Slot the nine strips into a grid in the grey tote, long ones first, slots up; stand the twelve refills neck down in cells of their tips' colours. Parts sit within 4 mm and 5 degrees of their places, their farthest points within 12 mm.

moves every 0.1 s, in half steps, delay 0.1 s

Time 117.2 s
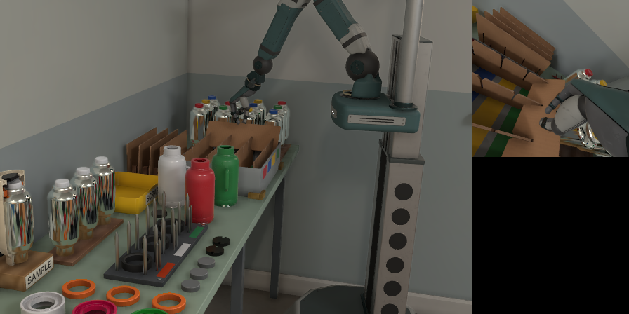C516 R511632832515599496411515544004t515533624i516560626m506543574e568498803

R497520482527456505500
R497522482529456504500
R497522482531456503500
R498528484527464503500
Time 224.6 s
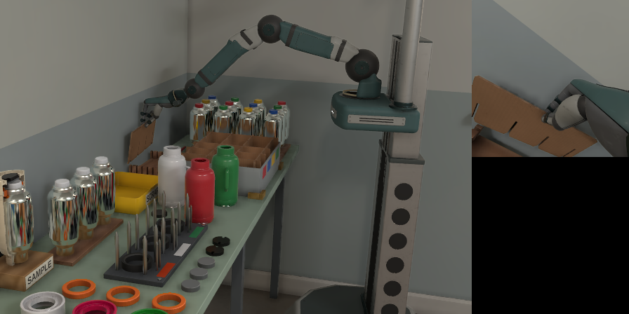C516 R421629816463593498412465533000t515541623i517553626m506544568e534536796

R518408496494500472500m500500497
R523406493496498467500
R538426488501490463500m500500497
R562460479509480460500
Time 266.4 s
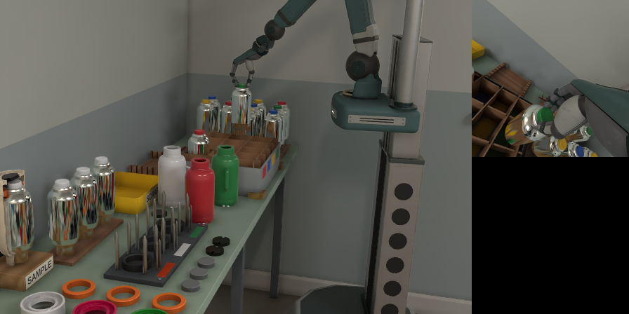C516 R510595825499600501411499545027t515525624i524566625m507567625e596483786

R498546501
R498548501
R498546501
R500544500
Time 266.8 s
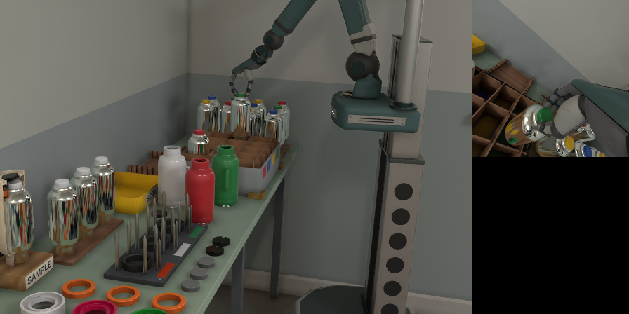C516 R510605826499600500411499545027t515525624i524566625m507567625e588486790

R502544499
R500552500
R501560502
R501558502
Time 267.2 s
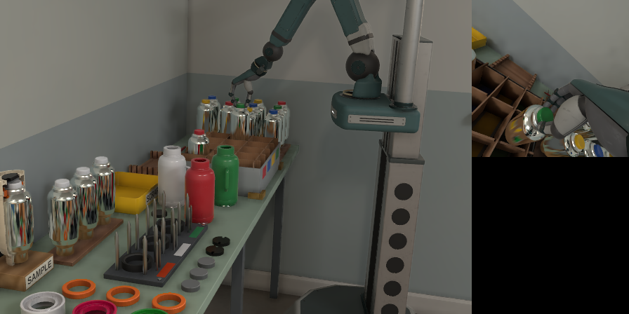C516 R510616826499600500411499545027t515525624i524566625m507567625e579490795

R500548500
R500534500
R500524500
R502512499
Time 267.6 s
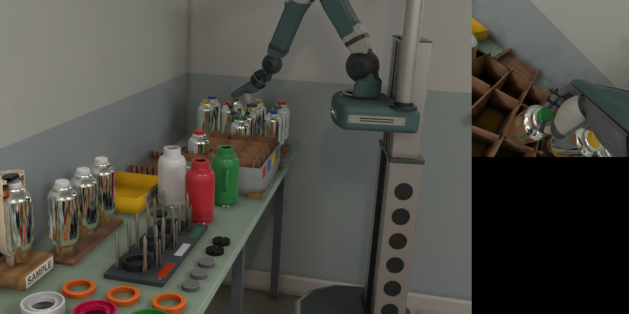C516 R510625826499600501411499545027t515525624i524566625m507567625e572494798

hold
hold
hold
Rt501509498i499495499m500496499
R500500500t500501500i500499500m500499500
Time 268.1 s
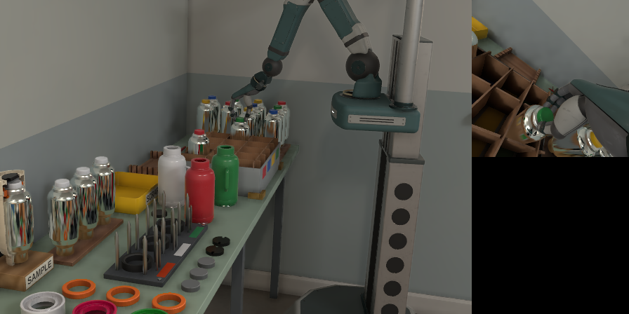C516 R510626826499600501411499545028t515524624i525567625m507567625e572494798

R500498500t500498500i500502500m500502500
R500494500t500496500i500504500m500504500
R500486500t500491500i500512500m500511500
R499474503t500490500i500512500m500511500
R496456512500502500500t500493500i499508500
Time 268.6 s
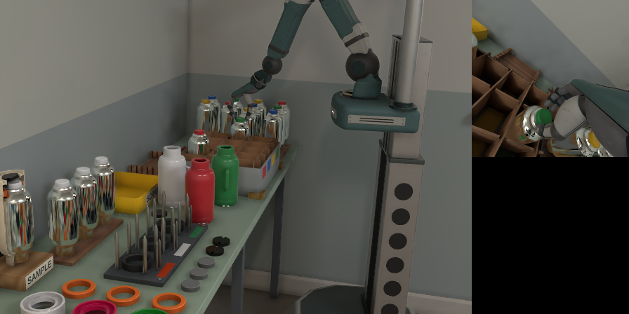C516 R510623826499600501411499545047t515516624i525577626m507577625e574493797

R488444526500504500500t500497500
R475458554500508500500
R463480582500512500500
R455494596500514500500t500501500
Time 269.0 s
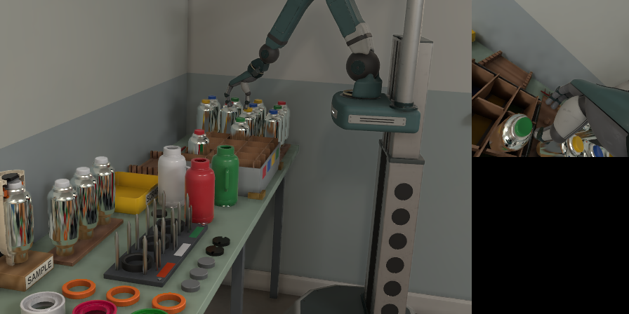C516 R505614837499600501414499550053t515513624i524580625m507580625e577492798

R454498600500514500500
R456500600501512502500
R457500602503512501500
R457500602503510501500
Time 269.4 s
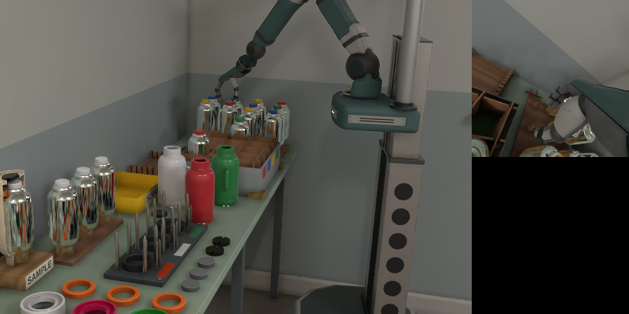C516 R494614858499600500419499559052t515514624i524580625m507580625e570499808

R456500600501510502500
R456500600501510502500
R456500600501508502500
R456500600503508501500
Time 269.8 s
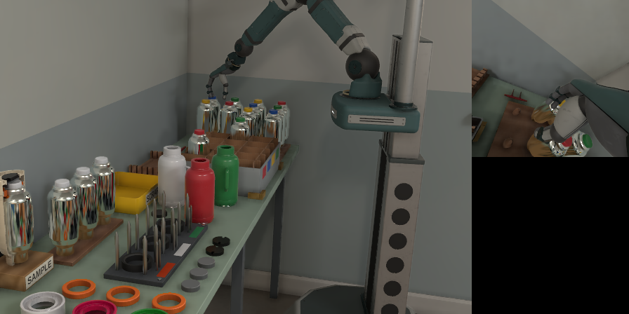C516 R484614880499600500423499564052t515514624i524580625m507580625e564510819

R457504595503506501500
R461514585501506502500
R469522571501506502500
R478524551
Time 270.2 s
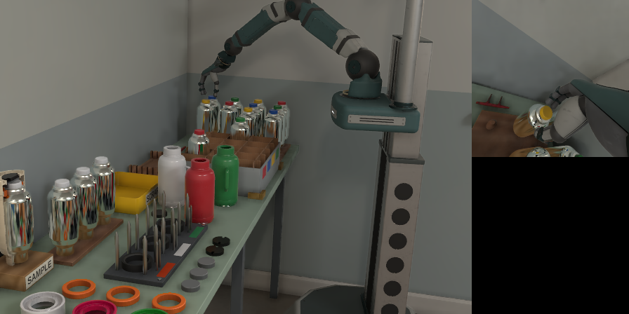C516 R476617899499600500427499568052t515514624i524580625m507580625e558524828

R488520530
R494512513
hold
R500500500500500500500
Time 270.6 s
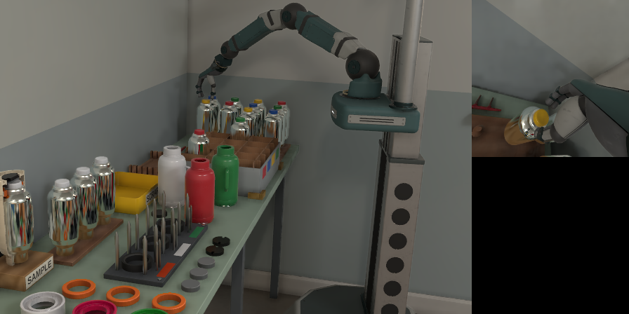C516 R474620903499600501427499568052t515514624i524580625m507580625e556530831

hold
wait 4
R498508501t500505500i500495500m500495500
R498516501
R498522501t500505500i500495500m500495500
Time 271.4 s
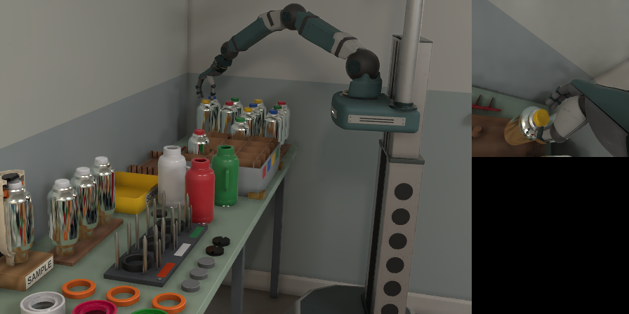C516 R474621903499600501427499568045t515517624i524576626m507577625e556531831

R498520501t500504500i500495500m500495500
Rt500504500i500495500m500495500
R500502500t500504500i500495500m500495500
Rt500504500i500495500m500495500
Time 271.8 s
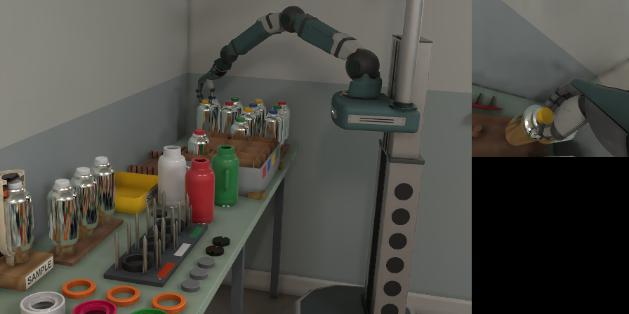C516 R473624903499600501427499568034t515521624i524570626m507571625e555533831

Rt500504500i500495500m500495500
Rt500505500i500494500m500495500
Rt500503499i500498499m500499499
Rt501511497i499496498m500496498
Rt502518495i499493497m499493497
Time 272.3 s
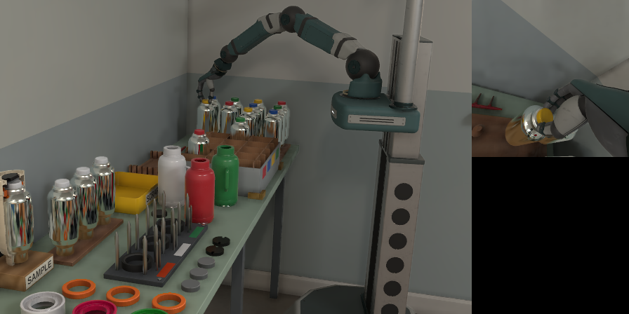C516 R473624903499600501427499568029t515523625i524566625m507568625e555533831

Rt502519495i499491498m499492497
Rm500491497
R500500500t501517496
hold
